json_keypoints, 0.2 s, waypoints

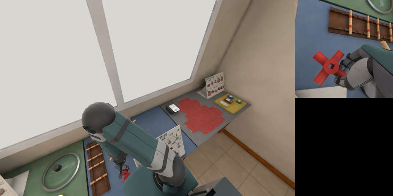R 246 178 116, -30 -43 -85, 51 68 -53, 15, tips 15 32 124, 24 62 126, 6 61 125. Base. Camera 13 133 966, 65 -35 -67, -48 -88 0
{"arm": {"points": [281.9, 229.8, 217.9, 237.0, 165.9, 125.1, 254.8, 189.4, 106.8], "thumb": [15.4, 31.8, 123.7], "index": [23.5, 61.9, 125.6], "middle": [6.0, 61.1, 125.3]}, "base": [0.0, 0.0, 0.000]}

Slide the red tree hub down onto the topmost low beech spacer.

{"arm": {"points": [318.5, 206.7, 271.0, 268.7, 155.8, 173.9, 281.3, 167.8, 163.2], "thumb": [16.4, 45.5, 119.4], "index": [22.4, 54.0, 123.2], "middle": [5.8, 53.8, 122.5]}, "base": [-0.1, 0.0, -0.001]}
